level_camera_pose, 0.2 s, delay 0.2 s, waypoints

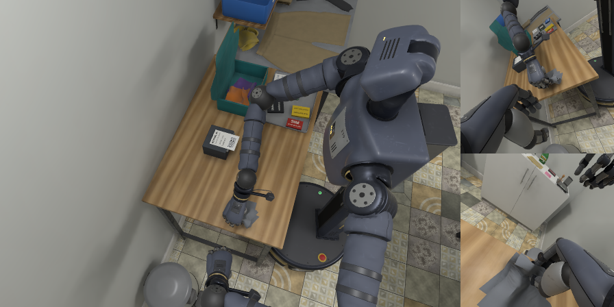R 14 1183 310, 0 100 0, -42 0 -91, 0, tips 15 35 123, 25 46 124, 4 47 126, -13 47 122, -28 49 109. L -29 1024 120, -1 100 0, -8 0 -100, 38, tips 15 -20 125, 21 -73 125, 4 -73 126, -13 -73 121, -28 -76 109. Base. Camera 1217, -1 89 46, 100 1 0
R504796328500600500458500409000t500500500i500500500m500500500r500500500l500500500 L493756280499600500492500400038t500500500i500500500m500500500r500500500l500500500 B500500500

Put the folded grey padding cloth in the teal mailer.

R504788330500600500459500409000t502519493i494490495m501494496 L493756280499600500492500400039
